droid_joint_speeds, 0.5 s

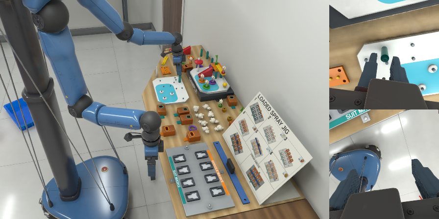R joints 31 1 104 0 -105 -28, 388 -402 972, 0 0 -100, -5 -100 0, 94. L joints 19 30 48 5 -72 -35, 600 375 891, 14 -3 -99, -25 -97 0, 26. Torso joints 845. Base. Camera 363 -1165 1894, 7 76 -64, 100 -8 1

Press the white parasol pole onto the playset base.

[0.00, 0.00, 0.00, 0.00, 0.00, 0.00, 0.00, 0.31, -0.32, 0.62, -0.11, -0.45, 0.04, 0.73, 0.000, 0.000, 0.000, 0.000]
